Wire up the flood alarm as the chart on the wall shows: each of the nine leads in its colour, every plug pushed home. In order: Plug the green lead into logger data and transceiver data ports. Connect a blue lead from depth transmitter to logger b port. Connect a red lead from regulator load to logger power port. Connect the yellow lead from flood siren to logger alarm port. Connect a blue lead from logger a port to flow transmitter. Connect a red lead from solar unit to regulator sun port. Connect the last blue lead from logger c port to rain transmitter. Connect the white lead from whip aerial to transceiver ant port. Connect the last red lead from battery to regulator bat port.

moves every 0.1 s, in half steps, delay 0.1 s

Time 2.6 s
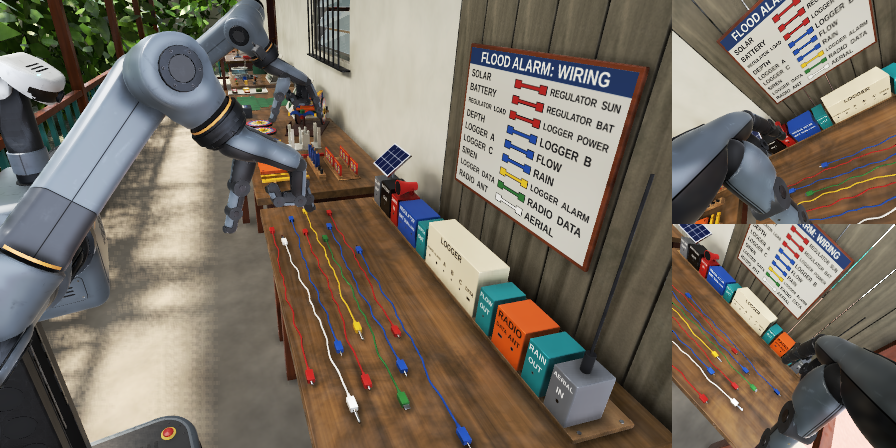C527 R478561384500600499589500545071t517487622i529605624m506544575r487540567e404576337 L476555514501600500410500456071t517513622i529395624m506456575r487460567e383547543

R500460500e500462500 L500460500e500460500
R500462500e499462498 L500462500e501460502
R500458500e500458500 L500456500e500458500
R499458498e499458498 L500458500e500458500
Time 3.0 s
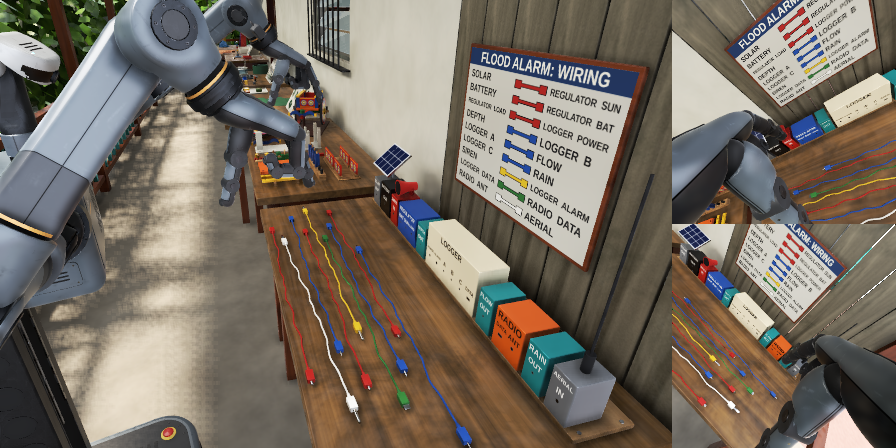C527 R478553384500600499589500545071t517487622i529605624m506544575r487540567e404569337 L476548514500600500410500456071t517513622i529395624m506456575r487460567e383540543

R499458498e500458500 L500456500e500456500
R500456500e500458500 L500458500e500456500
R500458500e500456500 L500458500e500458500
R498466501e495462498 L498466501e500462504
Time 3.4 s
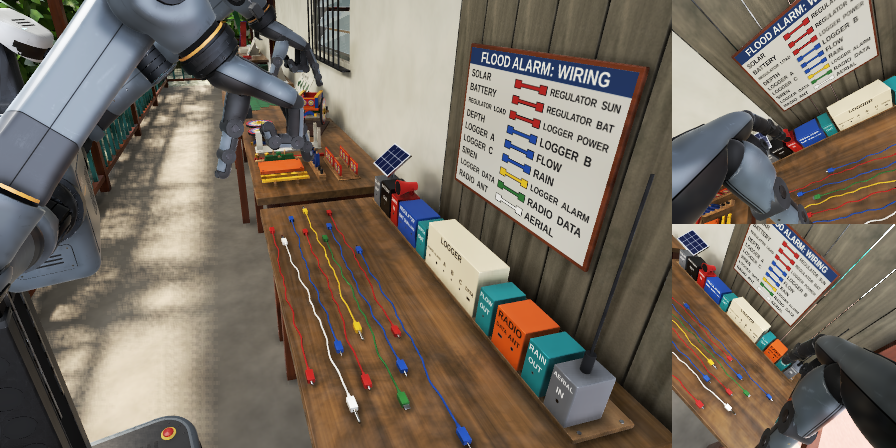C527 R478543384500600499589500545071t517487622i529605624m506544575r487540567e404560337 L476538514501600500410500456071t517513622i529395624m506456575r487460567e383531542

R498478501e494472496 L498478501e499472507
hold
hold
hold
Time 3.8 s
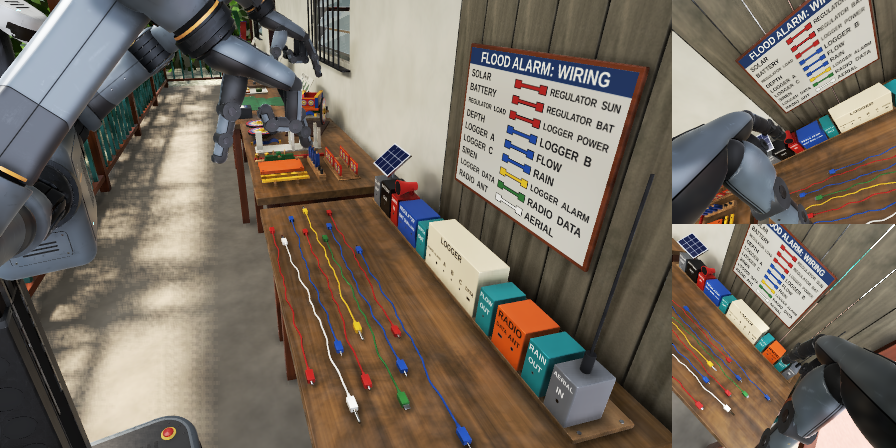C527 R478540384500600499589500545071t517487622i529605624m506544575r487540567e403554337 L475534514501600500410501456071t517513622i529395624m506456575r487460567e383525543

hold
hold
B501500499
B508500494
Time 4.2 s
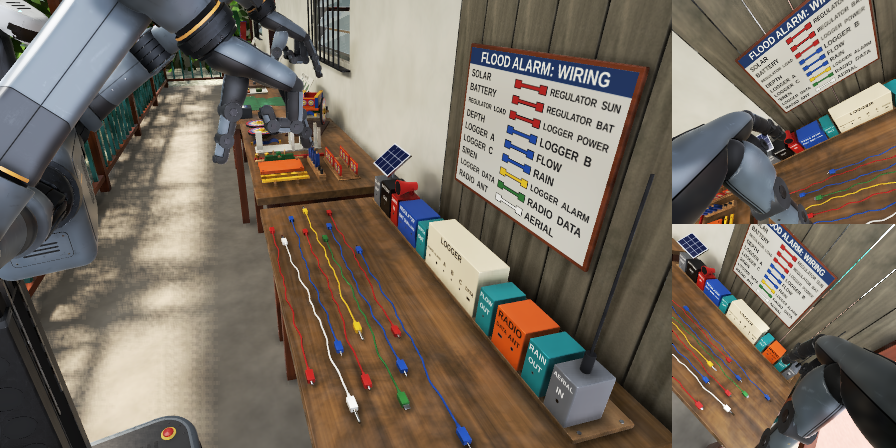C527 R478540384500600499589500545071t517487622i529605624m506544575r487540567e403554337 L476534514501600500410500456071t517513622i529395624m506456575r487460567e383525543

B520500484
B533499474
L516508502 B544499465
R513506501 B553498460
